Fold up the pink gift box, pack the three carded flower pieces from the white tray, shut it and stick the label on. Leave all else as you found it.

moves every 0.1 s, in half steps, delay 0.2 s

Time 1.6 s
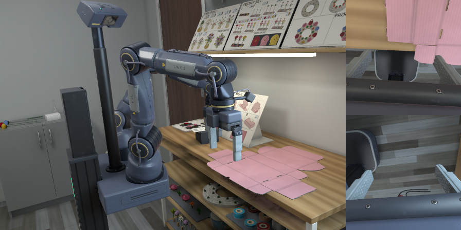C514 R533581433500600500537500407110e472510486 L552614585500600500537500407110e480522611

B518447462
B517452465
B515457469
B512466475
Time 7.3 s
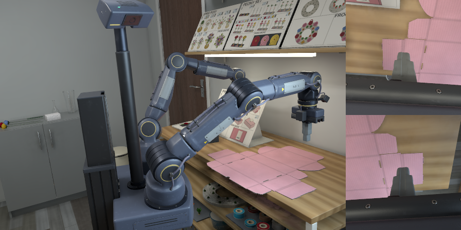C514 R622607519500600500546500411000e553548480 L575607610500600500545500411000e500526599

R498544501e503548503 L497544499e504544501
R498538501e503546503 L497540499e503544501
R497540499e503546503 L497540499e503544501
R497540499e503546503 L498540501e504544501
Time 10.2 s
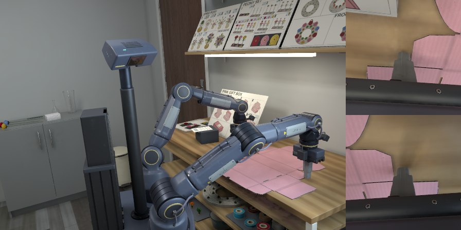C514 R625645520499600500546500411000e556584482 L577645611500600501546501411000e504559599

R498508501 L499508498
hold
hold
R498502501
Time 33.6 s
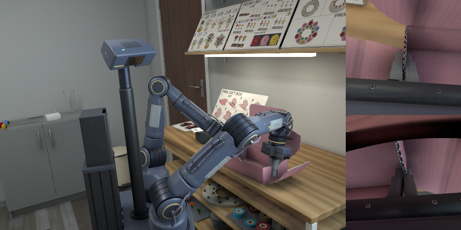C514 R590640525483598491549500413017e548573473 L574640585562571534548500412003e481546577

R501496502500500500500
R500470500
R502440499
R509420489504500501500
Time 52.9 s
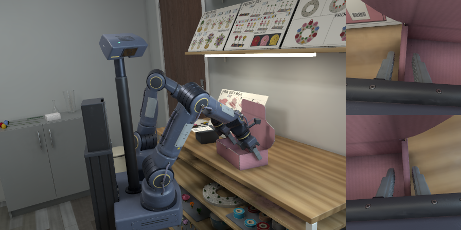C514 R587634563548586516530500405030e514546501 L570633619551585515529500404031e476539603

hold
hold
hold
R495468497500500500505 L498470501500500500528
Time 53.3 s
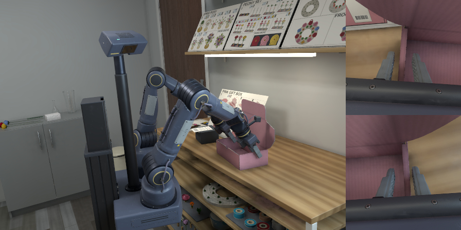C514 R587633563548586515530500405030e514546501 L570633619551585515529500404031e476539603

R491440490498494501500 L498438501
R480434477489470506500 L494410506
R471442463480444511500 L488402521
R468450454477432512500 L471432560
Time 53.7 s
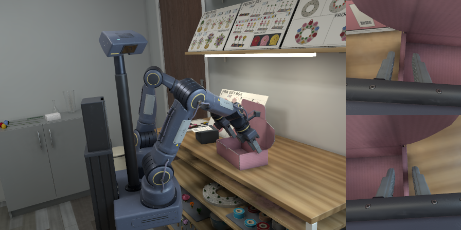C514 R584622560543588518544497410030e509544497 L569618620551585515529500404038e469537606

R471450451475426513500 L454466597499496503500
R486454456475426513500 L444498617
R508460460475426514500 L443512620499496503500
R536468467473426515500 L444516617499494504500
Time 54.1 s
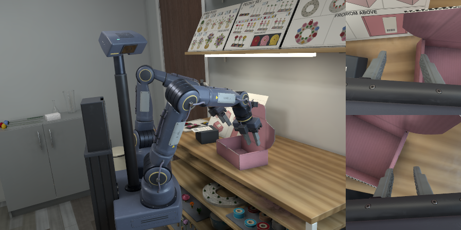C514 R580612550524595519584489447035e504544491 L560613641549586515530500405059e459535621

R558472472473426513500 L444516617499494504500
R577476479475428513500 L445516615499496503500
R589480483477432512500 L446514611499496503500
R584486485478442509500 L446514611499496504500
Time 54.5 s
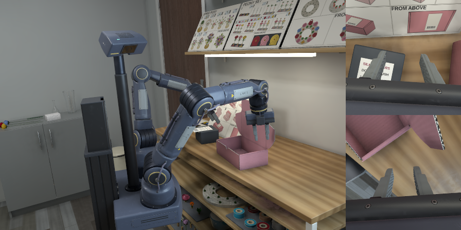C514 R594606544506599510600494500035e522552494 L549616666547587516533499406059e452537635

R568490488482452508500 L445514615499494504500
R540494493489470504500 L442514618499494503500
L444516617499496503500
R501498497 L443514616501496504500
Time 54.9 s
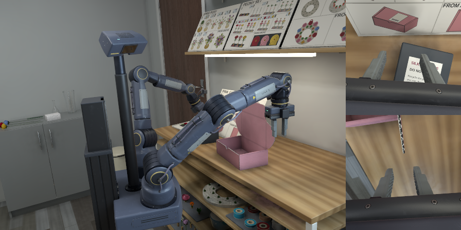C514 R606604542499600501596501529035e538564507 L539619688544588516537499407059e451538639

L443516616501496504500
L443516620499496504500
L443516620499496503500e574526541
L441516616499494503500e568536551
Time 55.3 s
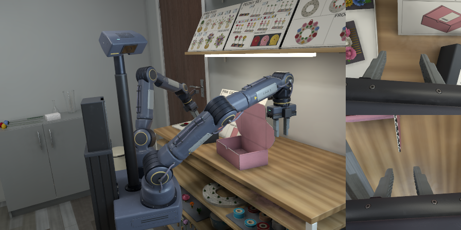C514 R606604542500600500596500529035e538564508 L526623717541590517539499408059e464540642

L441516616e557546563
L442516618501496504500
L442514618501494504500
L450512598
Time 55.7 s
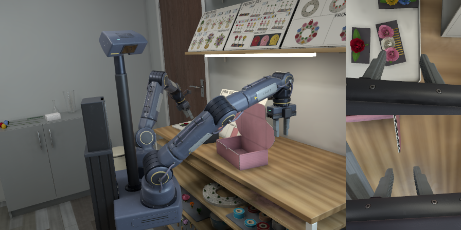C514 R606604542500600500596500529035e538564508 L514627742538591517542500409059e477550656

L461510574501496502500
L478504541
L492500513
L497496499
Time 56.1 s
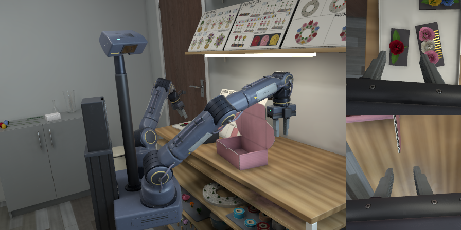C514 R606604543500600500596500529035e538564508 L508629756537591518544500410059e480560669

L497498497500500500500
hold
hold
hold
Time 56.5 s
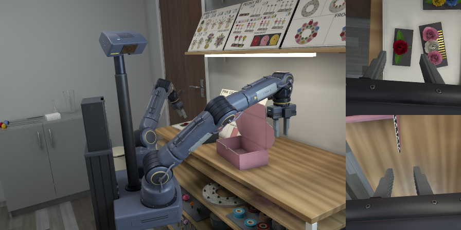C514 R606604542500600500596500529035e538564508 L507629756537591518544500410059e479561669

hold
L499496498
R496500495 L497494497
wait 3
R499498498 L508524504
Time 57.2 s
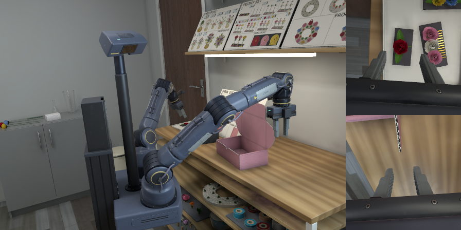C514 R606604542500600500596500529035e538563507 L507629756537591518544500410059e479560669

L518550511
L521562514
L521556512
L515542508
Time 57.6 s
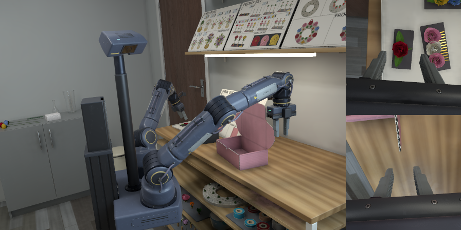C514 R606604542500600500596500529035e538564507 L510636758537591518544500410059e482565672

L511526503
L504510501
hold
hold
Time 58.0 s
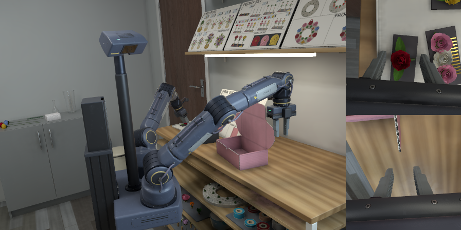C514 R606604542500600500596500529035e538564507 L513644759537591518544500410059e484568674

L499500498500502500483
hold
hold
hold
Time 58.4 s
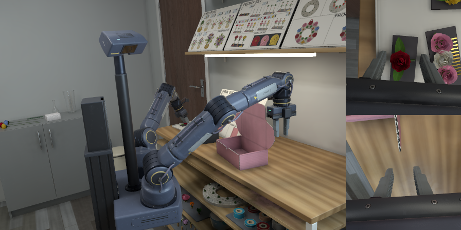C514 R606604542500600500596500529035e538564507 L513644759537591518543500410059e484568674

hold
hold
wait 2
L501470496e504494492
L502442487e502480480
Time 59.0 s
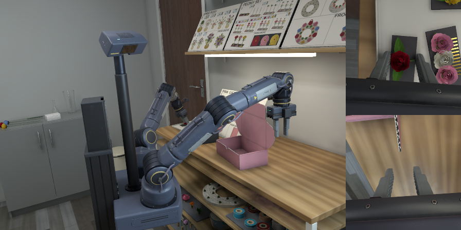C514 R606604542500600500596500529035e538564507 L513644759537591518543500410044e484568674

L513428456
L525440422
L537454395500502500500
L543470376500504500500
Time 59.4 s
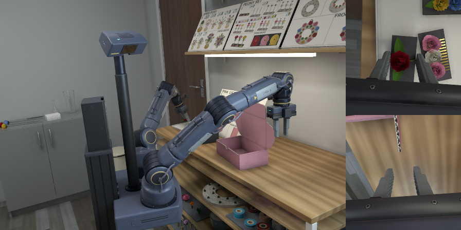C514 R606604542500600500596500529035e538564507 L516632751537591518543500410044e483559665

L545478369500504500500e471436413
L545480369500504500500e465446419
L546480371498504501500
L547480367498504501500
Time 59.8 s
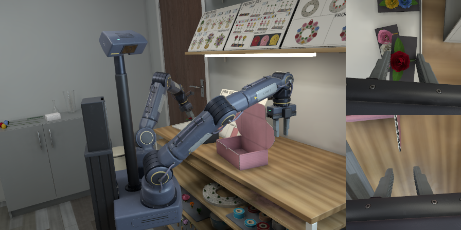C514 R606604542500600500596500529035e538564508 L525627727537591517541500409044e476545646

L547478369500504500500
L546478371500504500500e457478453
L547480369498504501500e468482454
L549480366498506501500e478486452
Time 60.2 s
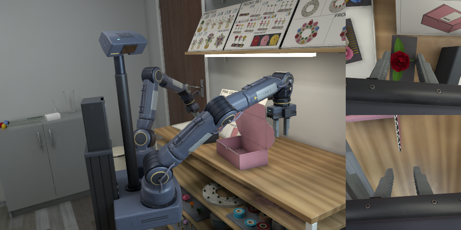C514 R606604542500600500596500529035e538564508 L534623699538591516539500408044e464538634

L549478368e489490449
L547478367500504500500e499492439
L545482367500504500500e508494434
L545486369499504498500e515498430
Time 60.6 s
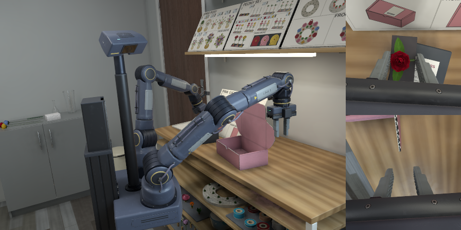C514 R606604542500600500596500529035e538564508 L545619671538591515537500407044e460535623

L545492369497504499500
L547498367498504501500
L546502371500504500500
L547506369500506500500
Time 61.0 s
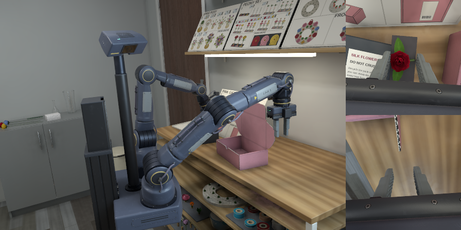C514 R606604542500600500596500529035e538563507 L555617643539591514534500406044e464535607

L544508372e530522425
L546508371497504499500e531526422
L546508371499504498500
L544512378499504498500
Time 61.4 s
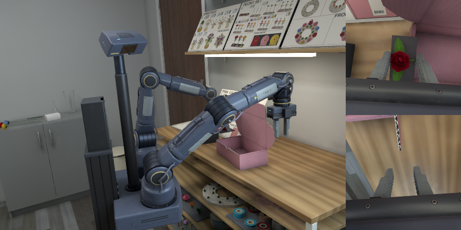C514 R606604542500600500596500529035e538564507 L566619611539591513531500405044e470540590

L532530405
L520548439498502501500
L510564472
L502572493
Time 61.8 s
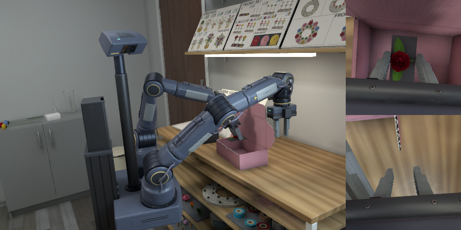C514 R606604542500600500596500529035e538563507 L573624591539591512530500405044e476547578

L498568501499502498500
L499558503
L497542503
L497526503
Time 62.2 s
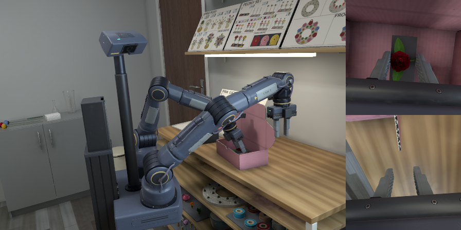C514 R606604542500600500596500529035e538563507 L574640589539591512529500404044e482550576

L496510501
L498502501
hold
hold
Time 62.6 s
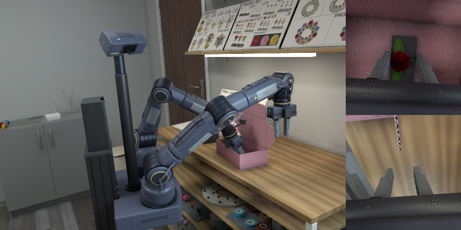C514 R606604542500600500596500529035e538563507 L574644589539591512529500404044e483551576

hold
hold
hold
L499498503
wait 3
L497500503500500500508
hold
L498498501
hold
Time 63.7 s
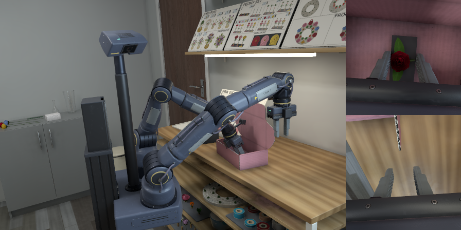C514 R606604542500600500596500529035e538563507 L574644589539591512529500404044e483551576

hold
hold
L498482501
L498454501e482492502
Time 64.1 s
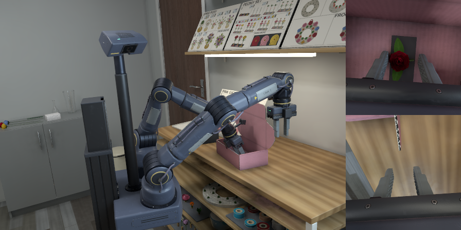C514 R606604542500600500596500529035e538563507 L574644589539591512529500404052e483551576

L496424501e472486505
L497404503
L490412528498498501500
L475440571499494503500
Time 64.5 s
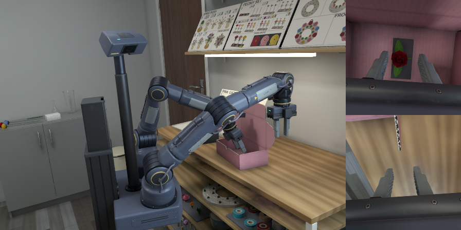C514 R606604542500600500596500529035e538564507 L574627590540591511529500404052e477548577

L461472605499490504500
L455492618497490505500
L454500623497490503500e488478559
L454500623499490504500
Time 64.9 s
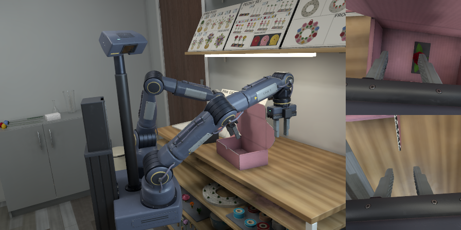C514 R606604542500600500596500529035e538564507 L566622612536593512535499406052e473541590

L454500623499490504500
L454500623497490505500
L454500623497490505500
L454500623499490504500e501494554
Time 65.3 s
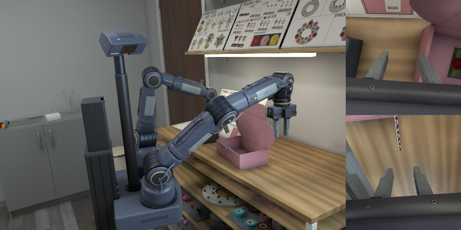C514 R606604542500600500596500529035e538564507 L558622635533594513541498409052e470537603

L454500623499488504500e504498551
L456498622497488503500e506500555
L455498624497490503500e511504558
L454500623499490504500
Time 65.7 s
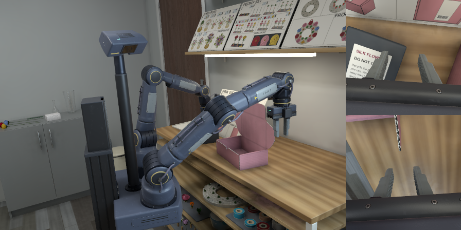C514 R606604542500600500596500529035e538564507 L549622662528595514548498412052e470536616

L454502623499490504500
L454504623497490505500
L452506623497490505500
L454508623499490504500
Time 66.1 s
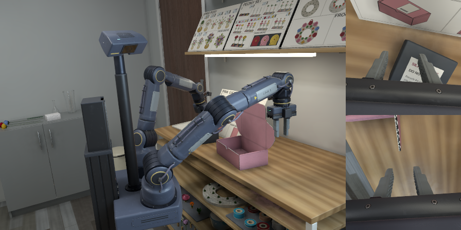C514 R606604542500600500596500529035e538563507 L538623692523596513555498416052e474538628

L454510623499490504500e550534555
L455512620499488503500e552540561
L454512623499488503500
L453512621499490504500
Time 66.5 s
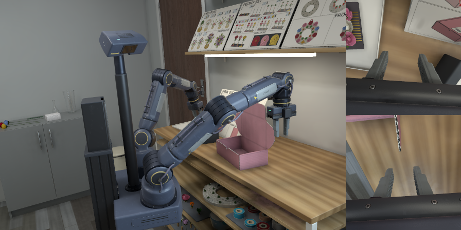C514 R606604542500600500596500529035e538564507 L529625719520597514561499421052e484545641

L457512607499492504500
L466510589499492503500
L478504554
L489500523
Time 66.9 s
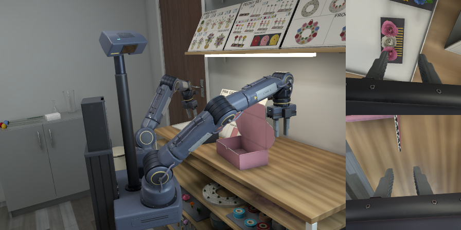C514 R606604542500600500596500529035e538563507 L521628740516598513566499425052e490557657

L497498503
hold
hold
hold
hold
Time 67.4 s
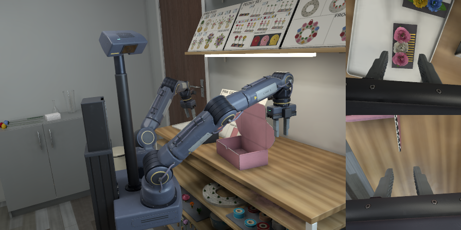C514 R606604542500600500596500529035e538563507 L521628742516598513566499425052e490558659

L499496496
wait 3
L499498498500498500517
hold
L499498498500500500500
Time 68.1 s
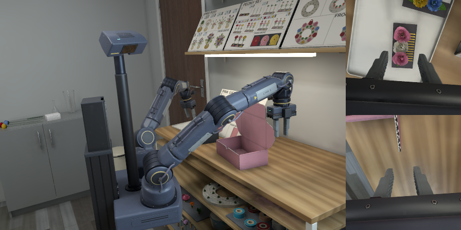C514 R606604542500600500596500529035e538563507 L521628741516598514566499425052e490558659

hold
hold
hold
L500512500
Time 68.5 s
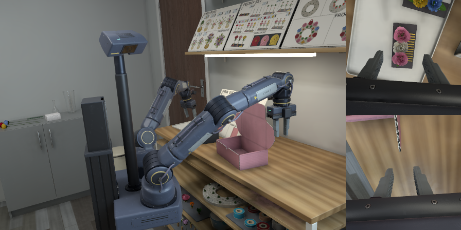C514 R606604542500600500596500529035e538563507 L521628741516598514566499425069e490558659

L506540504
L509560508e525528513
L509566508500498500500
L508554506
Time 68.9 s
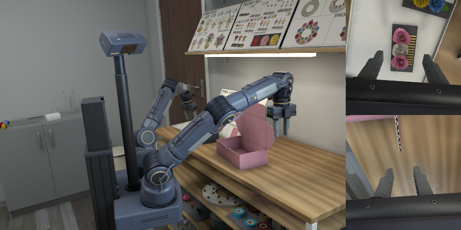C514 R606604542500600500596500529035e538563507 L522635742516598513566499425069e493561661

L504536505
L501520502
L500508500
hold
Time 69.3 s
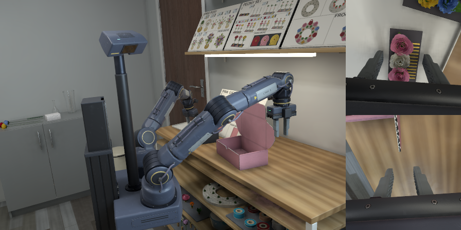C514 R606604542500600500596500529035e538563507 L523645744516598514567500426069e495565663

hold
L499500498500500500482
hold
hold
hold
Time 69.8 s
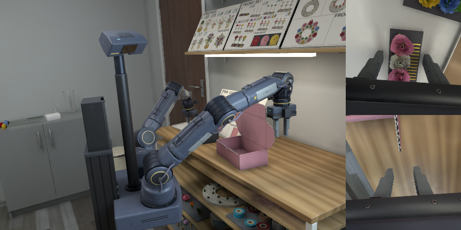C514 R606604542500600500596500529035e538564507 L523645744515598514567500426055e495565663

hold
hold
L503470495
L504440486
L510426459500504500500
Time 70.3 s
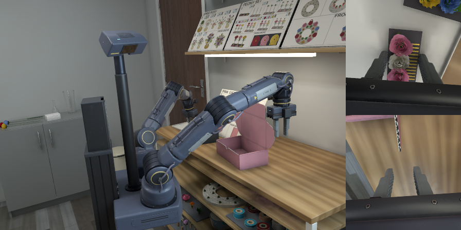C514 R606604542500600500596500529035e538564507 L524643744516598514567500426055e495565662

L522434427500506500500
L532448399500506500500
L538462378500508500500e482442413
L541468369500508500500e477448411
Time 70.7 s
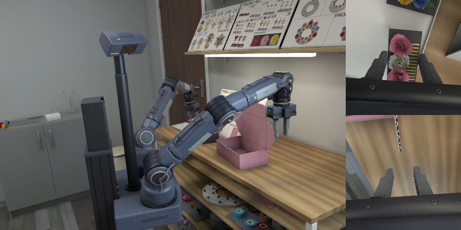C514 R606604542500600500596500529035e538563507 L529628727517598513564500423055e491554651

L541470369498508501500e471456419
L540470367498508501500
L540474371498508501500
L543478368500508500500
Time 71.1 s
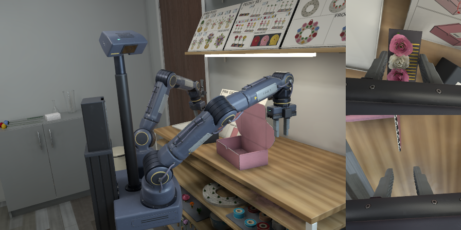C514 R606604542500600500596500529035e538564508 L538622698518598512559499419055e484543633

L541482369501508502500e481484437
L543488368501510502500e489490436
L544494365498512501500e495494439
L542500370498510501500
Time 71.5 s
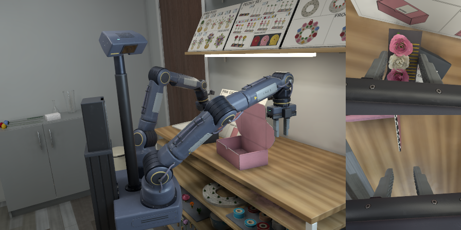C514 R606604542500600500596500529035e538564508 L548619670518598512553500416055e478539619

L542502370500510500500
L541502369499512498500
L543500368499512498500e508508441
L542500370498510501500e515514438
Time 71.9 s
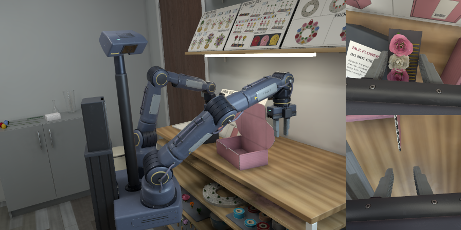C514 R606604542500600500596500529035e538564507 L555620645519598510547500412055e477539607

L543502368498510501500e518518439
L541502369500510500500e519520443
L542502370499512498500e519524443
L543502368497512499500e524528444
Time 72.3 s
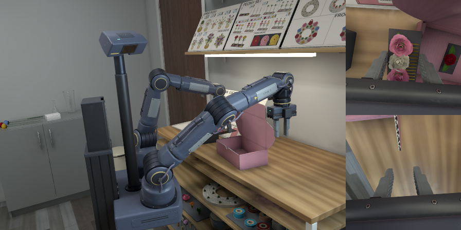C514 R606604542500600500596500529035e538564507 L566620613519598509540501408055e480542593

L542502370498510501500e529532446
L542500370500510500500e531536448
L540506377499510498500e531540452
L530524406499508498500e529536461
